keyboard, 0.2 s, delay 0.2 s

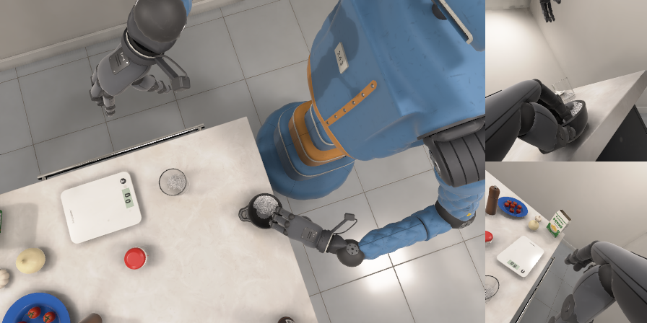R -204 603 224, 0 100 0, -95 0 -32, 96, tips 17 -13 122, 29 106 124, 6 107 125, -18 107 121. L 128 970 -3, -48 81 35, 80 56 -20, 1, tips 17 -41 122, 25 -60 124, 6 -57 124, -14 -65 121. Camera 1007, 1 99 16, 100 -1 0

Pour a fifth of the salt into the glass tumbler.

L> z6 thumb 0 3 0 index 0 -2 0 middle 0 -2 0 ring 0 -3 0
